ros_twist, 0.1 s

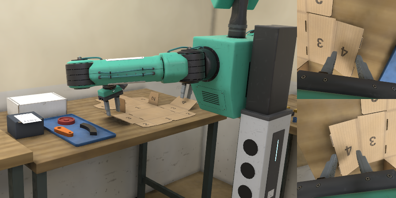R 521 -251 56, 1 20 -98, 0 98 20, 46. L 518 259 56, 0 -20 -98, -1 98 -20, 46. Base. Camera -840 1307 571, 71 -66 -25, -67 -74 5

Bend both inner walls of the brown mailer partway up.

right_twist: {linear: {x: -0.004, y: 0.080, z: 0.064}, angular: {x: 0.12, y: 0.00, z: -0.01}}
right_gripper: {position: 0.044}
left_twist: {linear: {x: -0.003, y: -0.079, z: 0.071}, angular: {x: -0.08, y: -0.01, z: 0.00}}
left_gripper: {position: 0.044}
cmd_vel: {linear: {x: 0.000, y: 0.000}, angular: {z: 0.00}}
